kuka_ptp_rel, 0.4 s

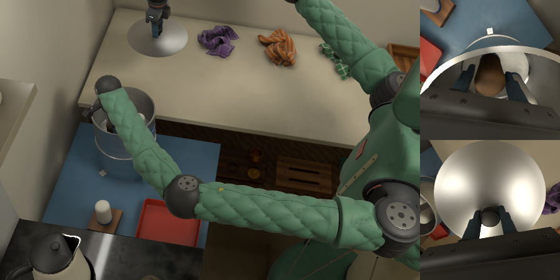R joints 102 45 -96 74 -83 94 -148, 940 -390 409, 0 0 -100, -4 -100 0, 35. L joints 91 12 -98 60 -85 83 -97, 983 -29 237, 0 0 -100, 58 -82 -1, 59. Torso joints 674. Camera 478 941 1608, 10 -60 -80, -96 -26 8

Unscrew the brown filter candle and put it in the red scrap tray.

R: GRIP(25.1)
L: PTP_REL {A1 0.05, A2 0.12, A3 -0.07, A4 0.37, A5 -0.20, A6 -0.19, A7 -0.08}
L: GRIP(22.4)
